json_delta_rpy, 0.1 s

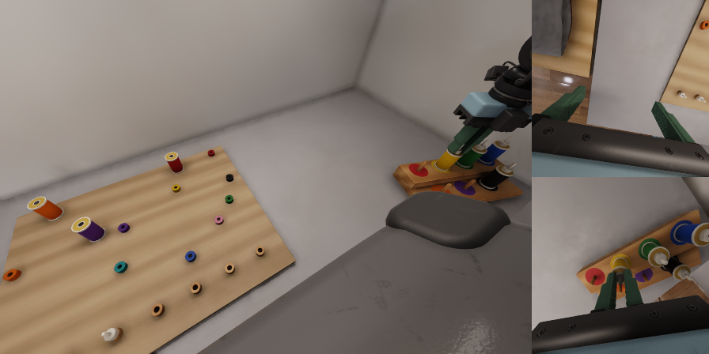R 286 -606 109, 1 0 -100, -56 -83 0, 14. L 352 507 181, 0 0 -100, 0 -100 0, 110. Base. Head -30 50. Camera 207 -38 420, 56 -32 -77, -50 -87 0

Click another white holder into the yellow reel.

{"right": {"grip": 0.28}}
